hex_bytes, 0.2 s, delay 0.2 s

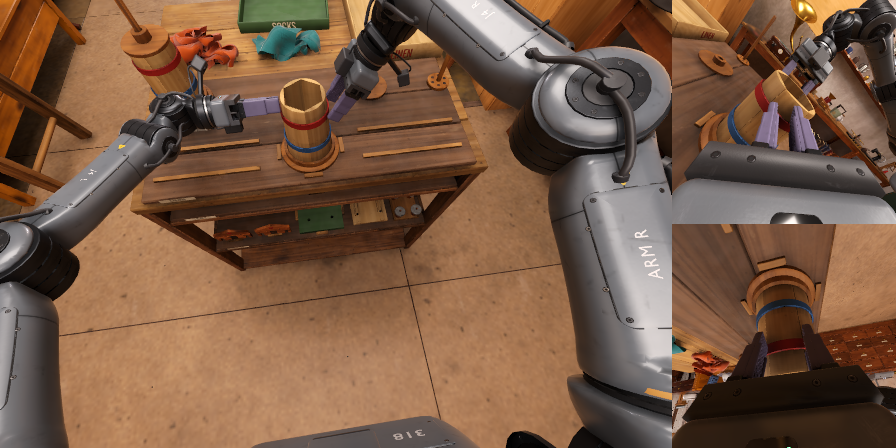R -5 447 463, -52 85 -8, 12 -2 -99, 50. L -136 433 450, 98 5 20, 19 -57 -80, 20. Base. Camera 1454, 0 93 36, 100 0 0

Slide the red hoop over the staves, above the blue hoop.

8907FD79A80080080078180D7FB7407FE8087FCC96800800800
